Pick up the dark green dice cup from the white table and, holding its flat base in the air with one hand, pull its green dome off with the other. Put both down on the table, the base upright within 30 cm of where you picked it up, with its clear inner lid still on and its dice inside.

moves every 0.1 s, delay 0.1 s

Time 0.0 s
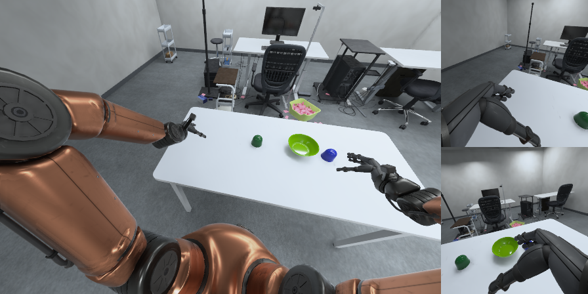C550 R615613325447557563577500564081t513490603i518589604m503590605r489590602e585531244 L476614367567567533555485418081t513510603i518411604m503411605r489410602e437527281

hold
R497502505 L503500499500500498500
R493505512499499499500 L507502499500500495500
R488509521498497497500 L512504498500500490500
R484513530497497496500 L517505497499501486500
R479516537497496496500 L521506496499501484500
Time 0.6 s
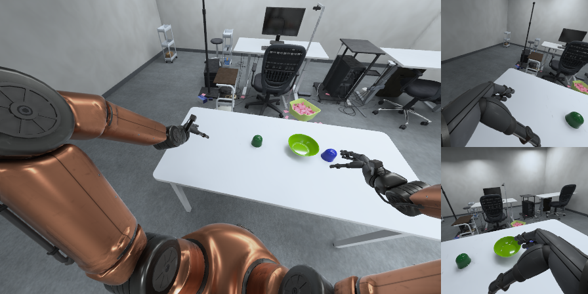C550 R611616332447560560575500566081t513490603i518589604m503590605r489590602e586532247 L480615366573559533553480418081t513510603i518411604m503411605r489410602e436527283

R477517540496496496500 L523507496499501482500
R476518542496496496500 L525506496499501481500
R476518542496496495500 L525506496499501481500
R476518542497496495500 L525507495499501481500
R477518542497496496500 L525507495499501481500
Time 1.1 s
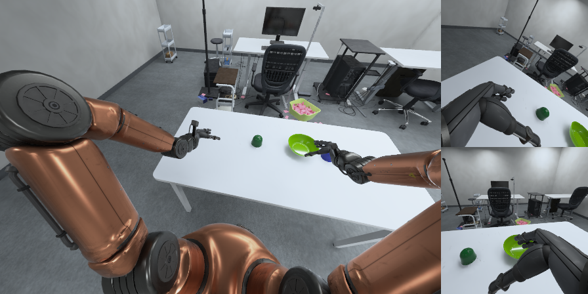C550 R599626354448568552570499572081t513490603i518589604m503590605r489590602e586538264 L493617364590533530542462418081t513510603i518411604m503411605r489410602e433533292

R477518542496496496500 L525507496500501481500
R477517542496496495500 L525508496500501481500
R476517542497496495500 L525508495499501482500
R476518543497496495500 L525507495499501482500
R476518542496495495500 L526507496499501481500
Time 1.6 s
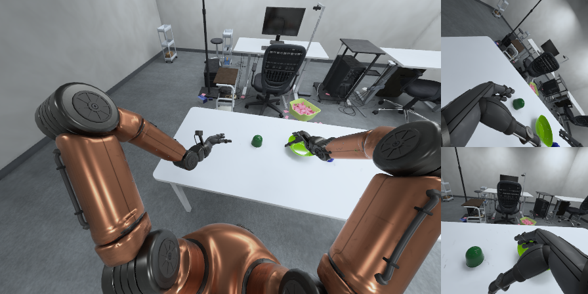C550 R586637377450575543564499577081t513490603i518589604m503590605r489590602e581548283 L507620361596500528524448418081t513510603i518411604m503411605r489410602e433544306

R476518542496495496500 L526507496499501481500
R476518542497496496500 L525508496499500482500
R475519543497496495500 L526507495499501482500
R477517541497496495500e517553516 L525507495500501482500e512537523
R483514537498497496500e509553516 L524507495500501484500e513536520
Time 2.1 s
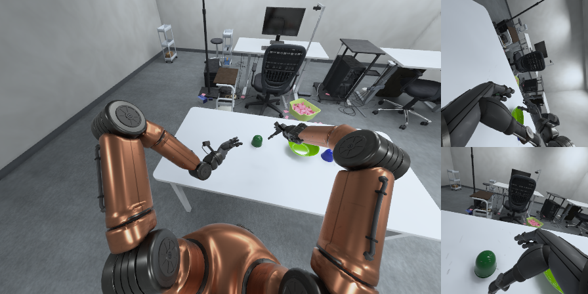C550 R573647399453582533557499582081t513490603i518589604m503590605r489590602e580567297 L521623359591468527503442419081t513510603i518411604m503411605r489410602e435563321

R484511529498497497500e497543515 L519505496499500487500e510530515
R487507521499498498500e491531513 L512503498499500490500e507522510
R493503512e493518508 L507502498500500494500
R497501505500499500500e496507503
Re499502501
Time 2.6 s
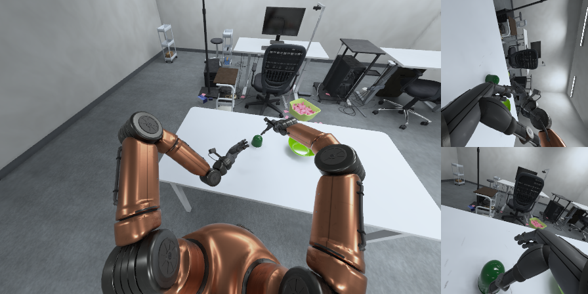C551 R567652411455585529554500584081t513490603i518589604m503590605r489590602e581587303 L528625357583451527492441419081t513510603i518411604m503411605r489410602e440577328

hold
hold
R501502500e500501500 L500502500e499502499
R500509499e500509500 L500509500e499509499
R500517499e500517500 L500518500e500517500
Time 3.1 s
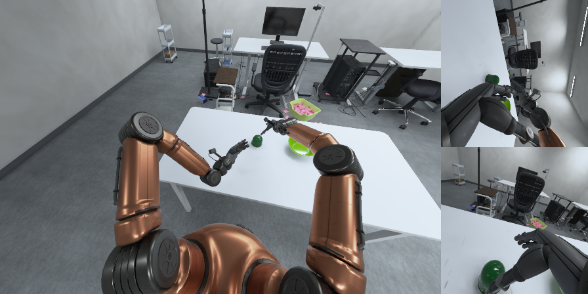C550 R567652411455585528553500585081t513490603i518589604m503590605r489590602e580587304 L528625357583452527492441419081t513510603i518411604m503411605r489410602e440577328

R500522500e500522500 L500522500e500522500
R500522500e500522500 L500522499e500522500
R500519500e500520500 L500518499e499519499
R500510500e500512500 L500511499
Re501504499 L500503500
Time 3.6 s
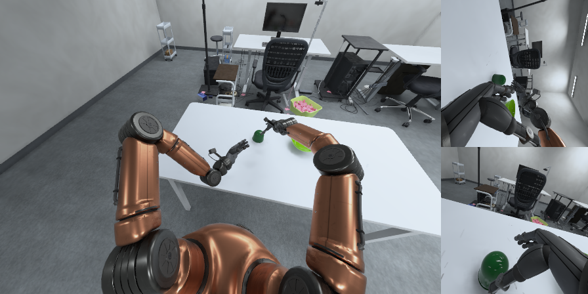C551 R567652411455585528553500585081t513490603i518589604m503590605r489590602e580587304 L528625357583452527492441419081t513510603i518411604m503411605r489410602e440576328

hold
hold
hold
hold
R498507501t500504501i500498501m500499500r500498500
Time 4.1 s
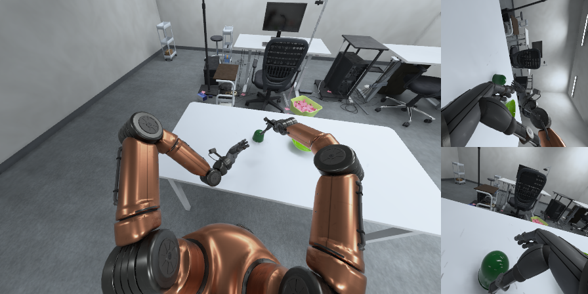C550 R567652411455585528553500585081t513490603i518589604m503590605r489590602e580588304 L528625357583452527492441419081t513510603i518411604m503411605r489410602e440577328

R497515502t500515503i500492502m500495500
R495521503t500507502i500496501m500498500
R493523504t500497499i500501500
R493521505
R493518505
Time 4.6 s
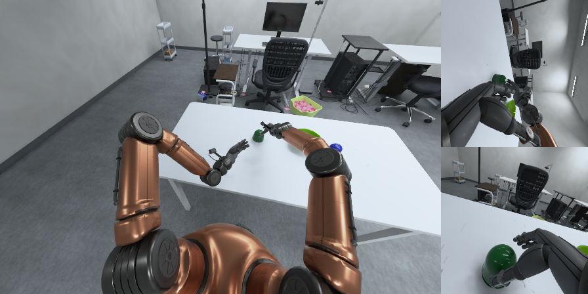C550 R565661413455585528553500585078t513495605i518586605m503587605r490588602e578594306 L528625357583452527492441419081t513510603i518411604m503411605r489410602e440577328

R493515504
R494512503
R497507502
R499502500
hold
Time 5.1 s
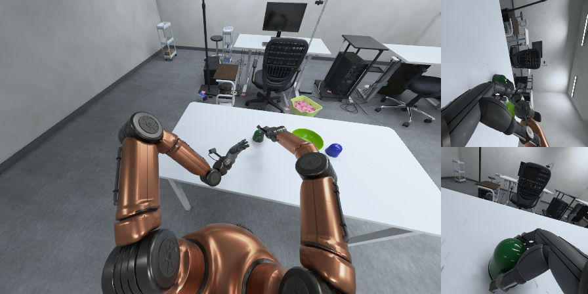C550 R562668414455585528553500585081t512492604i518587605m503587605r490588602e574602308 L528625357583452527492441419081t513510603i518411604m503411605r489410602e440577328

Rt500507501i500496500m500495500r500495500
Rt500508501
Ri500495500m500495500r500495500
Rt500504500i500495500m500495500r500495500
Rt500504500i500495500m500495500r500495500
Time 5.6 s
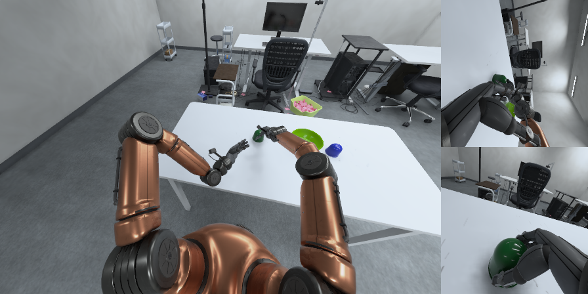C550 R562668414455585528553500585070t513499605i518581605m503582605r490582602e574601308 L528625357583452527492441419081t513510603i518411604m503411605r489410602e440577328

Rt500504500i500495500m500495500r500495500
Rt500499500i500495500m500499500r500495500
Rt500501500i500499500r500495500
Rt501523499i500489500m500494500r500496500
Rt503544492i499478499m500487499
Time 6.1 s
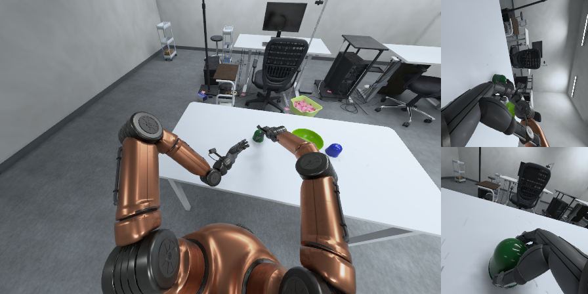C550 R562668414455585528553500585064t513500605i518576605m503579605r490575602e574601308 L528625357583452527492441419081t513510603i518411604m503411605r489410602e440577328

Rt505555481i499469495m500483497r500492500
Rt504553482m500482498r500491500
Rt504553480i499466494m501480497
Rr501491499
hold
R500499500
R500491500 L500500500500500499500
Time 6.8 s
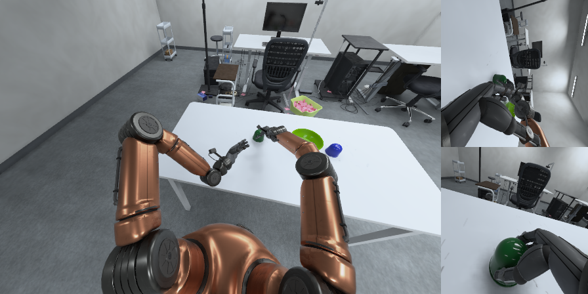C550 R562668414455585528553500585059t514505605i517576605m503578605r489574602e574601308 L528625357583452527492441419081t513510603i518411604m503411605r489410602e440577328

R500482500 L500500500500501498500
R500470498 L500500499500501497500
R499461494499501502500t502552481r502490500 L500500499500500496500
R499461483496502508500 L500499499500500495500
R498466471494502513500e526463481 L500500500500500494500
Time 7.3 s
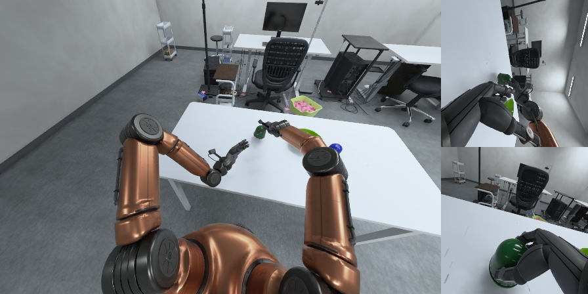C550 R562656413454584528554501584058t514506605i517575605m503577605r489574602e576592306 L528625357581448527489442420081t513510603i518411604m503411605r489410602e440580329

R498471465493503516500 L501500500500500494500
R497474463492503517500 L501500499499500493500
R496476462492503517500t501552480 L502501499499500492500
R496476463492503518500 L504503500500501492500
R496476463492503518500 L509506500500501494500
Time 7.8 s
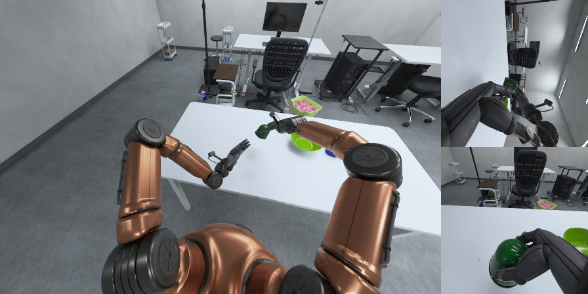C550 R560640396434571522555526580058t514505605i518575605m503577605r489574602e591575294 L529625357574439527482443420081t513510603i518411604m503411605r489410602e440586330

R496476463492502518500 L514509501500500496500
R496476462492502518500 L515509501
R497477463492503517500e520490470 L513508500
R497478466493503516500e518493472 L511506500
R496480470494502514500e519502474 L509505500
